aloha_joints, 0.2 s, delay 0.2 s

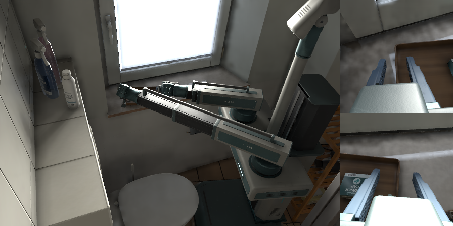R joints 14 6 10 -55 -78 82, 459 -468 70, 2 -82 -57, -100 -2 0, 58. L joints -35 187 187 49 -62 -68, 686 -466 67, 0 -82 -58, -100 0 0, 36. Torso joints 522. Camera 614 931 1126, -11 -74 -67, -99 11 4
[-0.607, 0.187, 0.187, 0.861, -1.088, -1.189, 0.45, 0.244, 0.006, 0.010, -0.954, -1.354, 1.423, 0.72, 0.522]

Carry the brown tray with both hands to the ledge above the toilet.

[-0.607, 0.187, 0.187, 0.861, -1.088, -1.189, 0.45, 0.245, 0.006, 0.010, -0.952, -1.354, 1.421, 0.65, 0.522]
